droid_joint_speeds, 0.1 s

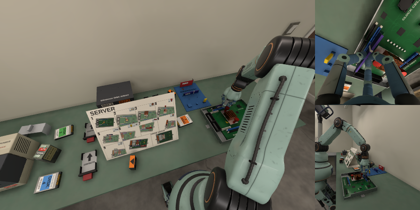R joints 43 41 90 5 46 132, 391 -384 64, -1 0 -100, -100 -1 1, 0, tips 0 -10 145, 4 5 145, -6 5 144. Torso joints 300. Base. Camera 43 190 695, 59 -17 -79, -27 -96 0

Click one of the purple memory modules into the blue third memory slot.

[-0.02, 0.04, -0.03, 0.00, -0.02, 0.02, 0.65, 0.000, 0.000, 0.000, 0.000, 0.000, 0.000, 0.000, 0.000, 0.000, 0.000, 0.000, 0.000, 0.00]
